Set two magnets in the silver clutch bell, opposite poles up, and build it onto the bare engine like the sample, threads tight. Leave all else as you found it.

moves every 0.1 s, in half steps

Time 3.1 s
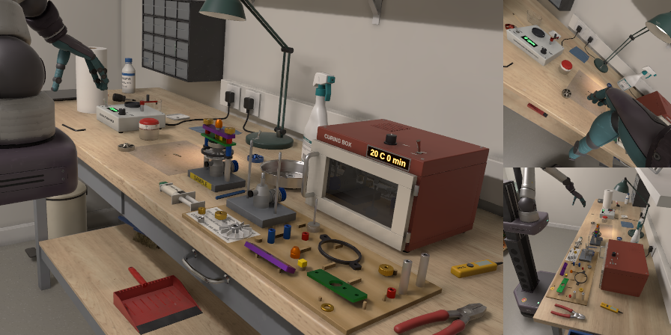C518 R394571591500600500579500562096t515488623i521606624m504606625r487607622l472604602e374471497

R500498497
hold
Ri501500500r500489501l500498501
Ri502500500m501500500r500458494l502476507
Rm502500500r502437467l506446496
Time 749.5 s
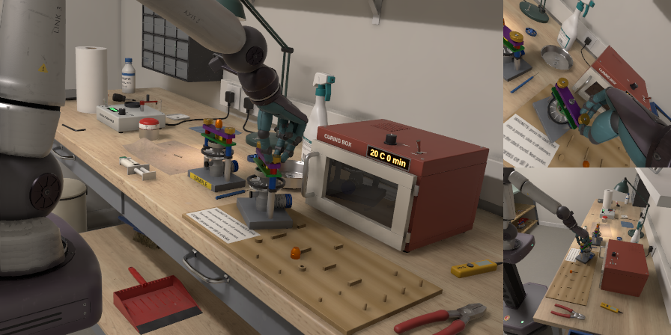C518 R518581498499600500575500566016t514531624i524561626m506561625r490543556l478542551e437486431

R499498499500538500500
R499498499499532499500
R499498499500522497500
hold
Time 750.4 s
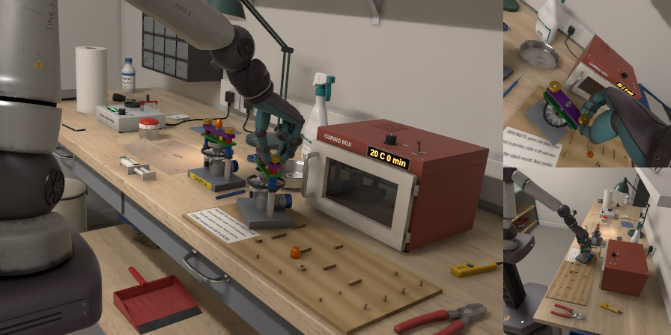C518 R518581498501600500587499549016t514531624i524561626m506561625r490543556l478542551e432487436

R500498497500516503500
R499498499499526501500
R499498499500534500500
R499498499500540500500
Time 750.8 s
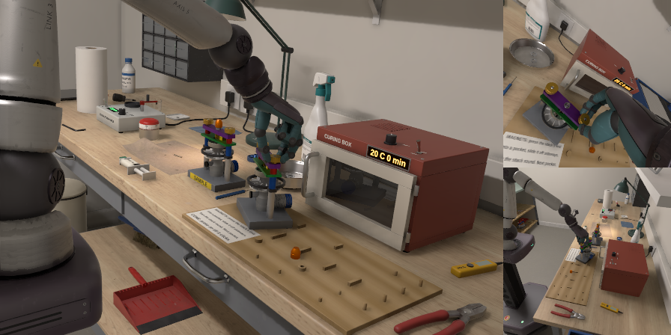C518 R518581498500600500592500539015t514531624i524561626m506561625r490543556l478542551e430488439

R499498499500542500500
R499498499500540500500
R499498499499534499500
hold
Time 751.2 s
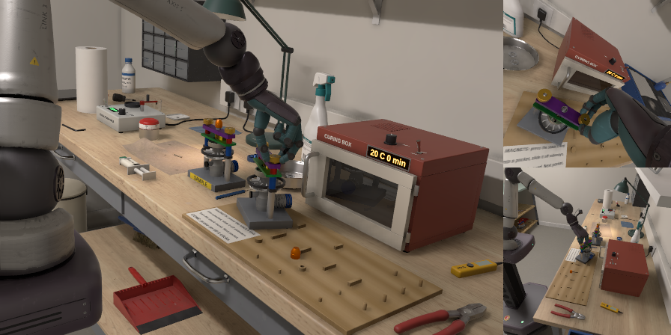C518 R518581498500600500598500518015t514531624i524561626m506561625r490543556l478542551e425490446

R500498497500512500500
hold
hold
Rt507524491i497485494
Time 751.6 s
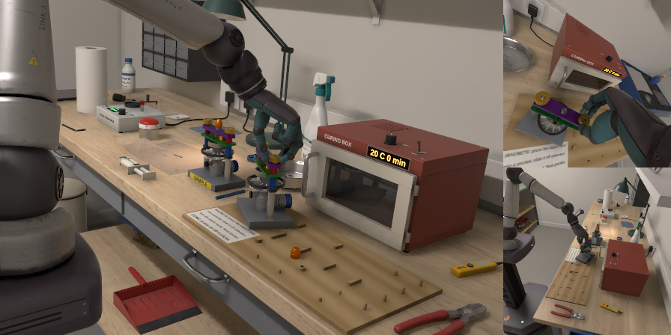C518 R518581498500600500599500513015t514531624i525560625m506561625r490543556l478542551e424491448

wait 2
R500498497500512500500
R500498497500524500500
R499498499500538500500
R499498499500548500500
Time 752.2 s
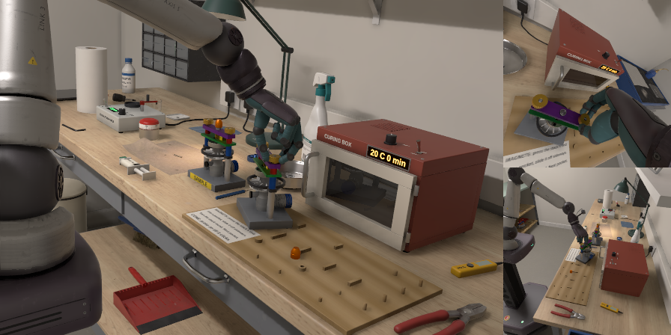C518 R518581498500600500600500503015t514531624i525560625m506561625r490543556l478542551e422493451

R499498499501548499500
R499498499501544499500
R500498497500530500500
hold
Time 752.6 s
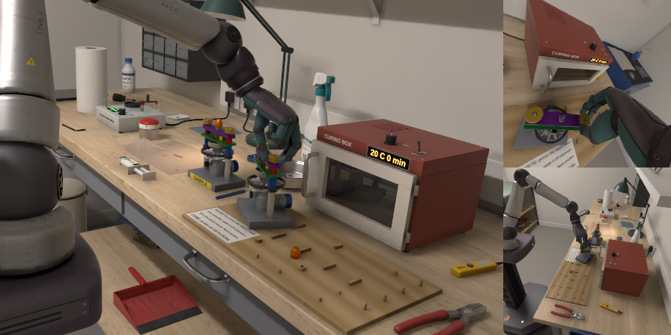C518 R518581498500600500598500480015t514531624i525560625m506561625r490543556l478542551e418497459

hold
hold
hold
R500498497500512500500
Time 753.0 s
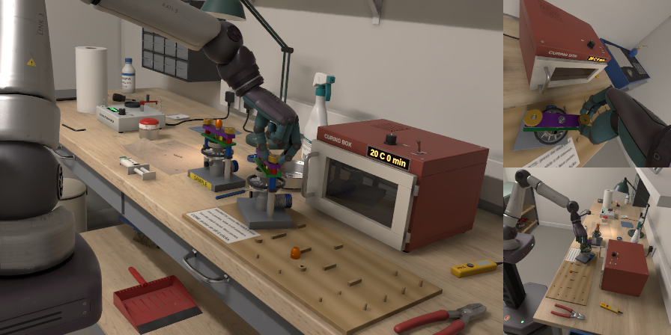C518 R518581498500600500597500477015t514531624i525560625m506561625r490543556l478542551e418498460

R500498497500524500500
R500498497500538500500
R500498497500548500500
R500498497500548500500
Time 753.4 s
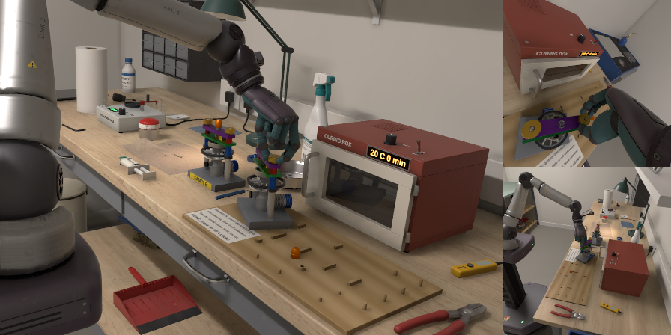C518 R518581498500600500591500458015t514531624i525560625m506561625r490543556l478542551e417502465

R499498499500544500500
R500498497500530500500
hold
Rt509524491i496486495m500489495
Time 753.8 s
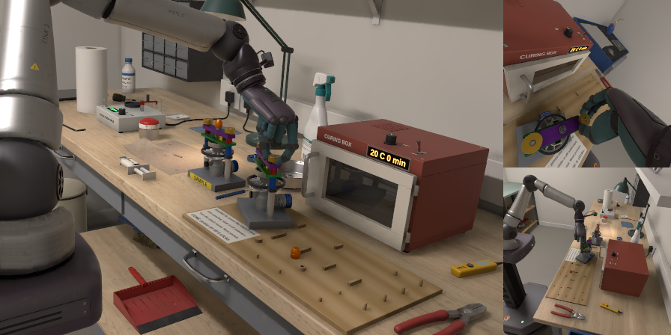C518 R518581498500600500583500445015t513531624i525560625m506562625r490543556l478542551e418506471

hold
hold
R500498497500514500500
R498498496500526500500
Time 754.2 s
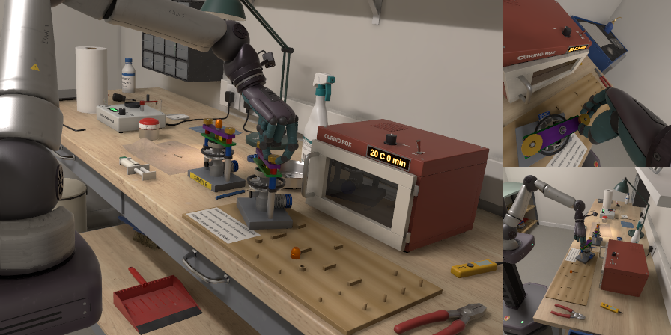C518 R518581498500600500581500441016t515530624i523561626m507562625r490543556l478542551e418506471

R500498497500526500500
hold
hold
hold
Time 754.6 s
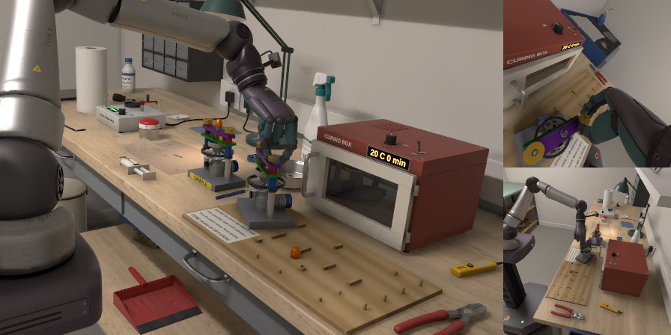C518 R518581498500600500575500434016t515530624i523561626m507562625r490543556l478542551e419509474

hold
R498498496500514500500
R498498496500526500500
R500498497500526500500
hold
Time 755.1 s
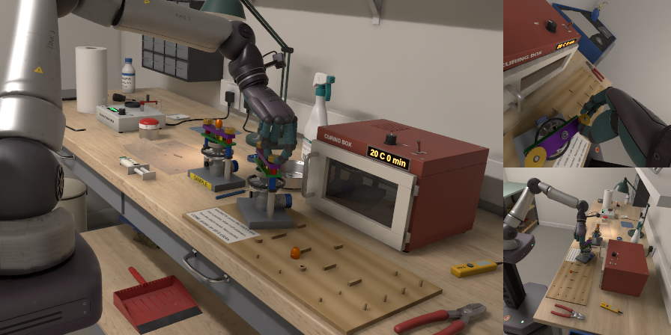C518 R518581498500600500570500429016t515530624i523561626m507562625r490543556l478542551e420511476

hold
hold
hold
R497498497500514500500
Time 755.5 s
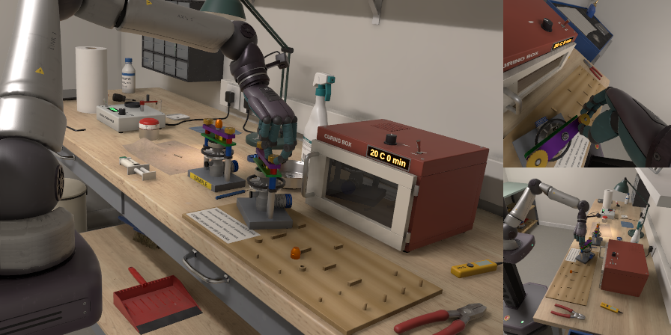C518 R518581498500600500567500426016t515530624i523561626m507562625r490543556l478542551e420511477

R497498497500526500500
R500498497500526500500t506524491i498486495
hold
R498498496
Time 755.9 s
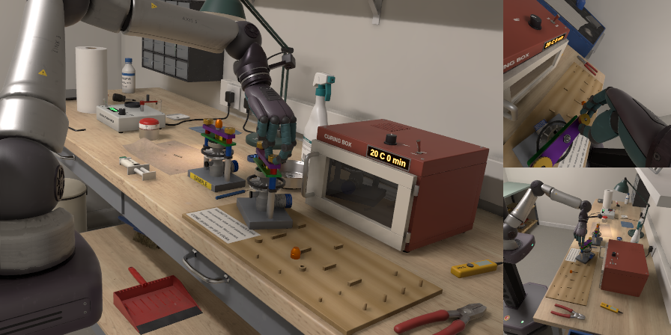C518 R518581498500600500558500418016t514531624i524560626m507562625r490543556l478542551e422514479

hold
hold
R498498496500514500500
R498498496500526500500
R500498497500526500500
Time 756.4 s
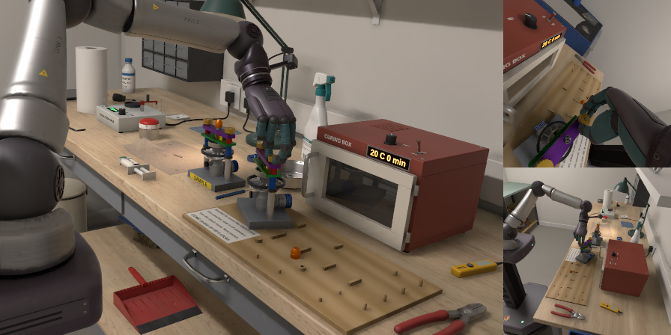C518 R518581498500600500553500415016t514531624i524560626m507562625r490543556l478542551e423515480

hold
hold
hold
Rt510524491
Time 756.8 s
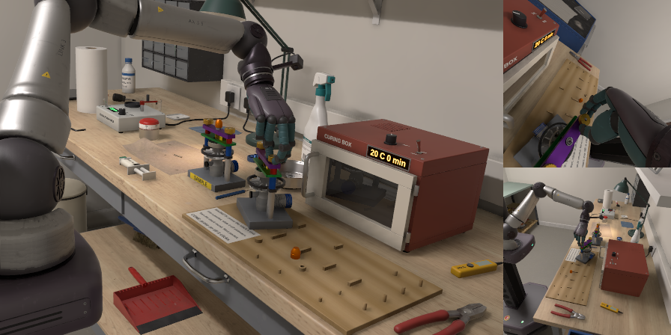C518 R518581498500600499547499412016t513531624i524560626m507563625r490543556l478542551e424516481

hold
hold
R498498496501514499500
R498498496501526499500
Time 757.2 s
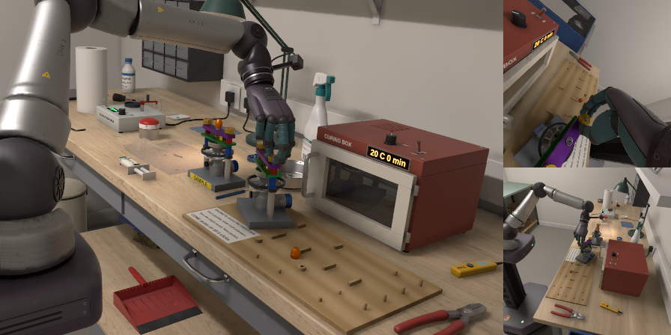C518 R518581498500600500546500411016t514531624i524560626m507562625r490543556l478542551e425516481

R498498496500526500500
hold
hold
hold
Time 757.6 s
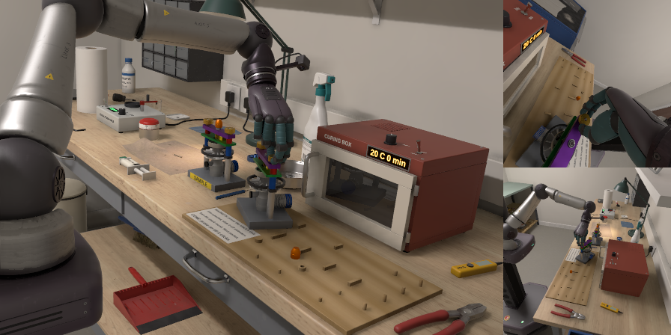C518 R518581498500600499536499407016t514531624i524560626m507562625r490543556l478542551e427518483

hold
Rt508518494i497489496m499491496
Rt503506499i499496499m500497499
Rt500499500i500501500m500501500
Rt500497500i500503500m500503500
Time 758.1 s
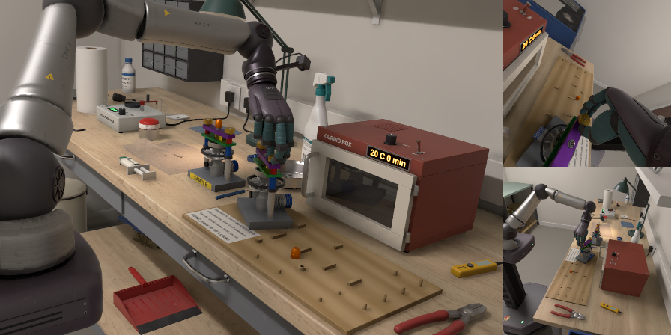C518 R518581498500600499536499407018t513529624i525561626m507563626r490543556l478542551e427518483

Rt501496500i500505500m500505500
Rt501494500i499509500m500506500r500498504l500498504
Rt501497500i499507500r500499503l500499503
Ri500503500m499502500r500498506l501498506
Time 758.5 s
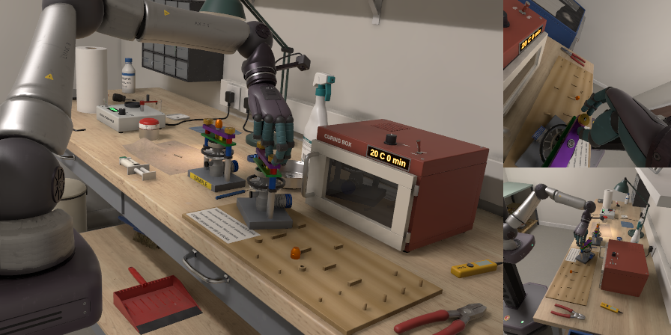C518 R518581498500600499535499406031t514524624i524570626m507569626r490542559l478540554e427518483

Rr500499504
Rr500500504l500500503
Rr500500502l500500502
Rr500500502l500500502
Rr500500502
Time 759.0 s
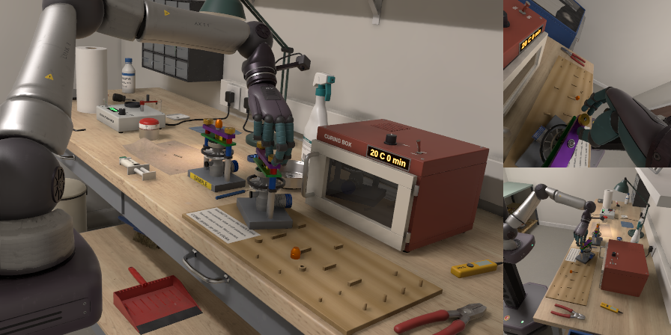C518 R518581498500600499535499406031t514524624i524570626m506570626r490541565l478539559e427518483

Rr500500502
Rr500499501
R500500497500496500500
R500498497500474500500
R500498497500444500500
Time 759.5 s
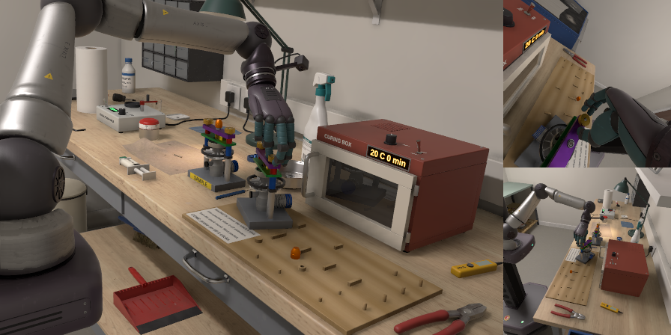C518 R518581498500600499542499409031t514524624i524570626m506570626r490540566l478539559e426518483

R500498497503414500500
R498498496503392500500
R498498496500378500500
R497498497500374500500
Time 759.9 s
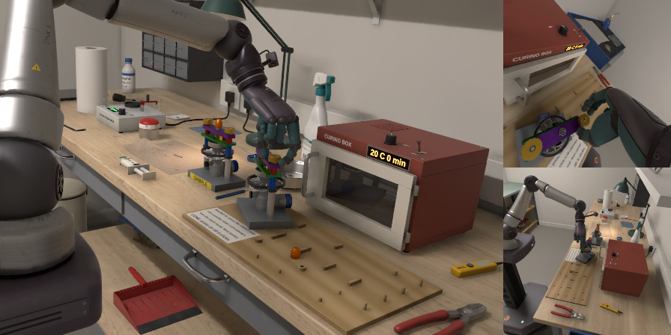C518 R518581498499600500584501447031t514524624i524570626m506570626r490540566l478539559e419506472

R499500499500376497500
R499500499501382499500
R497500497501394499500
R497498497501406499500
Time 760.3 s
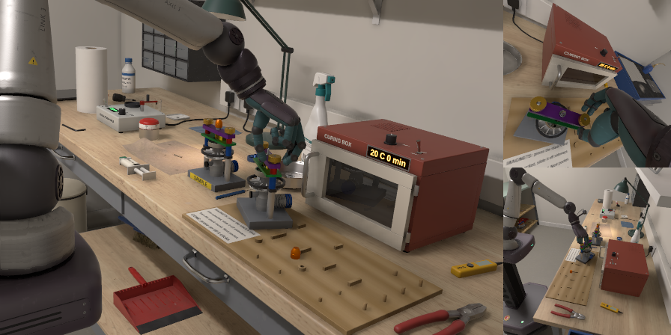C518 R518581498499600500600501500031t514524624i524570626m506570626r490540566l478539559e422493452

R500496497501420499500
R500496497503428497500
R500496497501434499500
R498496496501436499500
